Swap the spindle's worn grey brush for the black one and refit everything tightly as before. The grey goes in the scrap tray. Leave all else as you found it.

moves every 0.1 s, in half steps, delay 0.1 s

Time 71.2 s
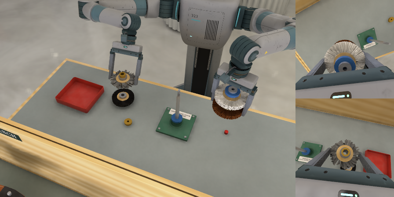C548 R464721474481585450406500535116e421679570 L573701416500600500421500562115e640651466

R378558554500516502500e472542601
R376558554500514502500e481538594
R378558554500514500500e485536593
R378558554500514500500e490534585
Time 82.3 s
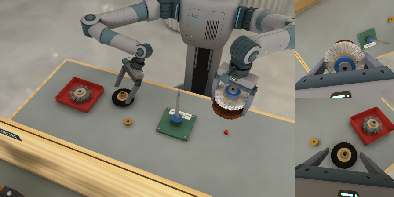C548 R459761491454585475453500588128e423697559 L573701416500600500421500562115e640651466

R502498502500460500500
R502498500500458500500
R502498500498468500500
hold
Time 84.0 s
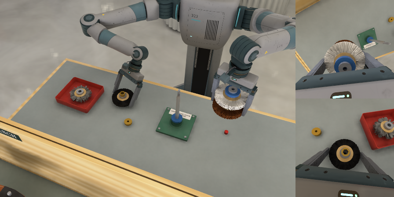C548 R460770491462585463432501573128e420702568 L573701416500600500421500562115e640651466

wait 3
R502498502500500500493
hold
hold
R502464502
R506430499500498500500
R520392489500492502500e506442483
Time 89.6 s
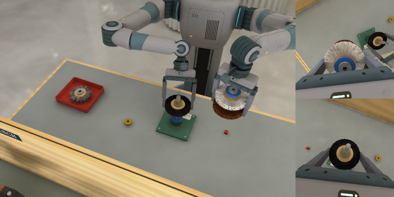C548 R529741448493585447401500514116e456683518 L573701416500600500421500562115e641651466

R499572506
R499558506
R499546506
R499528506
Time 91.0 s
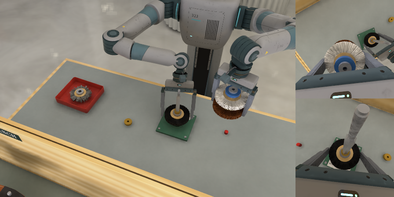C548 R529757448493585447401501514128e456694517 L573701416500600500421500562115e641651466

R504454531
R507420549
R509398564e494428513
R496398574502500500500
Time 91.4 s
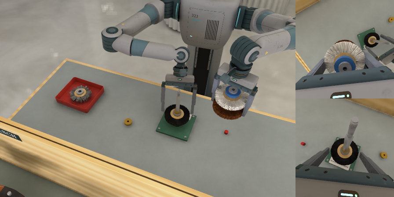C548 R530749453493585447401501515128e455690518 L573701416500600500421500562115e641651466

R473412581504500501500
R440446583506500501500
R410482579508498499500
R390510570510498499500 L486492514
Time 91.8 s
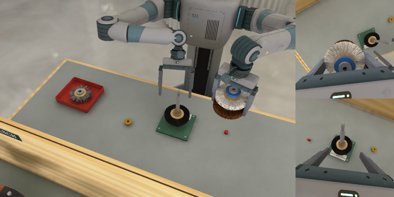C548 R525736465493585448401500514128e450679524 L573701416500600500421500562115e641651466

R378524562512498500500 L463492531
R373526543514496500500 L434490554
R372522521516496498500 L412490571e443488506
R375516487520494499500 L396490583e434484511
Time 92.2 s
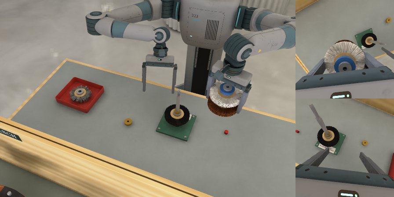C548 R505740474494589454401500512128e435683540 L567701421500600500421500562115e638650466

R385510456522494499500 L389490588e422484511
R397504427522494499500 L387492589e417486513
R412502409522494499500 L387492589e411488516
R422510407524494499500 L391494588e411488518
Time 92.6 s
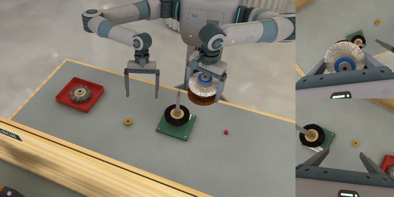C548 R486742467497594466400500508128e428685550 L548701435501600500421501562115e627647468

R429526414530492500500 L396494585e410490522
R438550437536490499500 L416500569e427498516
R448572469540488499500 L443514549e451508507
R463584493536490499460 L472528526e476516497
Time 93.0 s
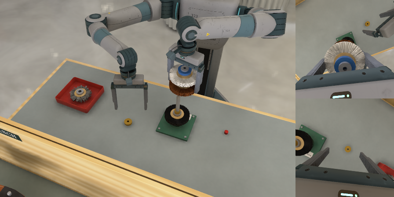C548 R474747453500599484400500503128e434686541 L531702448501600500421501562115e614645471

R477582505528492500460 L492534511e491522491
R489564507516496500460 L501540504e500524488
R495536505508498503477 L503548505e502528486
L503558505e500532484
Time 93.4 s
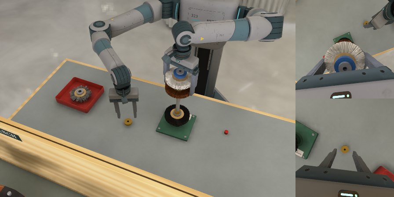C548 R469760453501600500400501499065e439692534 L529709449500600500421500562115e612648470

L503564505e500536482
L504568503e500538482
L504568503e500538482
L501572504e498542482
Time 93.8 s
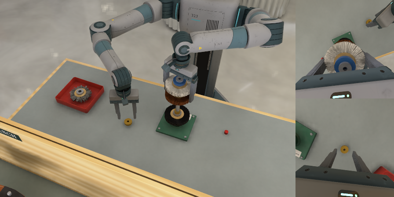C548 R469761453500600500400500499065e439693533 L529720449501600500421501562115e612652468

L501570504e498540484
L501562504e496540485
L501554504e495532489
L501546504e495532489
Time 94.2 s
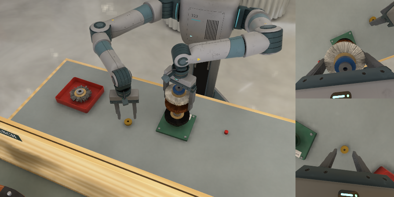C548 R469761453500600500400500499065e439693533 L529733449500600500421500562115e613658465

L501542504e493528491
L499532504e493524493
L499516504e494514497
Le494508499
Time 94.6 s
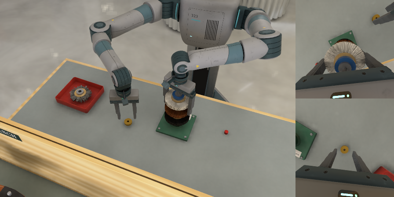C548 R469761453500600500400500499065e439693533 L529741449500600500421500562115e613663463

hold
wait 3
R504496501
hold
hold
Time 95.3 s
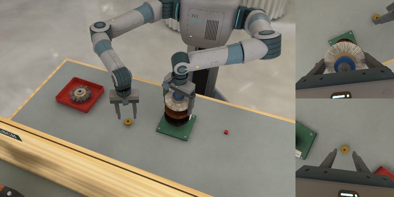C548 R469761453500600500400500499065e439693533 L529741449500600500421500562115e613663463

hold
hold
R502522500500498500500 L499498504500500500512
R502546498500496500500
R502564500
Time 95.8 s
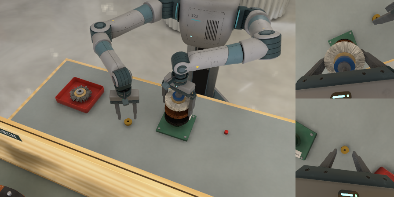C548 R469763453500600500400500498065e439693533 L529741450500600500421500562127e613663463

R502560498 L504494501
R504540501 L504464501
R504518501 L504426501e500468512
R504504503 L504388503e497450520
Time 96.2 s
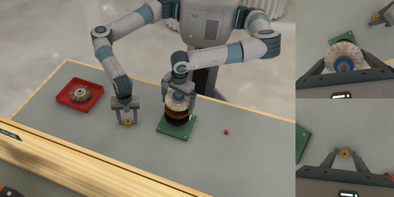C548 R469772453500600500400500497065e440698532 L529739450500600500421500562127e612663463

R502498502498500500460 L504366503e494438527
R502498502500500500460 L502356502e490438531
R502498502500500500460 L508358501e492440531
R502498502500500500490 L537386493e522454519
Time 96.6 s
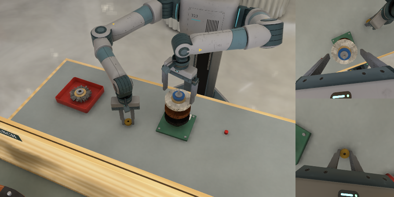C548 R469772453500600500400500497036e440699533 L529717450500600500421500562127e612653467

R502498500500500500490 L575420484e558468506
R502498500500500500490 L613456473e596488491
L634480468e617498488
L642494467e627506489
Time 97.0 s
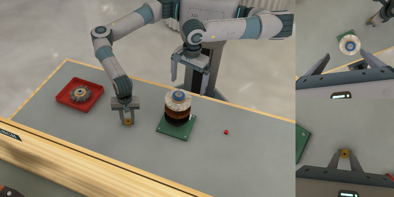C548 R469772453500600500400500497036e440699532 L540705447500600500421500562127e620646469

L642498467e622510493
L631498470e611514497
L615498473e595516499
L579498483e561512500
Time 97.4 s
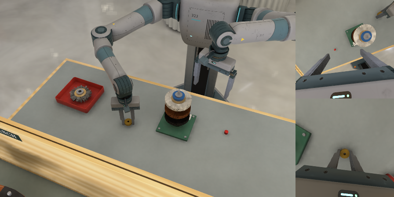C548 R469772452500600500400500497036e440699532 L563704441500600500421500562127e641647468

hold
hold
L502498502500500500500
hold
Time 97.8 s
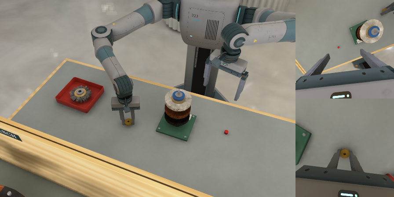C548 R470772452500600500400500497036e440699532 L570704439500600500421500562127e650648468

hold
R502460502500498500500 L516526498
R504422503 L531556494
R514384500500496500500 L550588489
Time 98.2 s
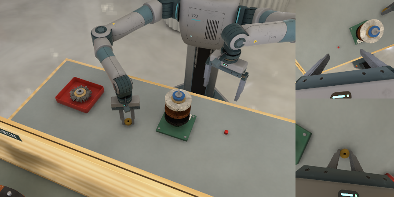C548 R469770453500600500400500497036e440698532 L571706439500600500421500562127e650648468

R526370502500494500500 L560604488500500500460e554554487
R544366500500492500500 L562612486500500500460
R555368499500492500500e529430478 L560614488500500500460
R563370499500492500500e538426471 L552618489500500500460
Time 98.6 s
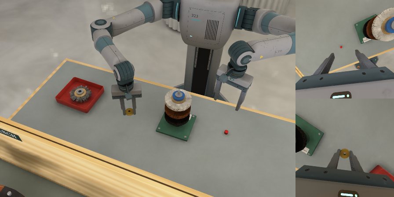C548 R474750452500600500400500493036e441689532 L580723437500600500421500562076e659656466

R565372499500494500500 L544622492500500500469
R567372499500494500500 L529626496
R567374499500492500500 L516626498
R571376498500492500500 L506620501e498558484
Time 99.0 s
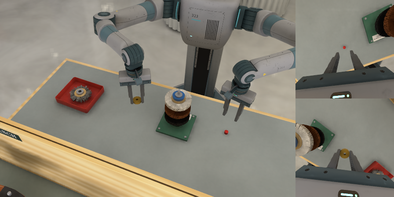C548 R484729452500600500401500490036e446677528 L587744435500600501421500562045e666667465

R577384498500492500500 L504606503
R593400499500490500500 L502570502
R609418499500490500500 L502536502
R624446497500488500500
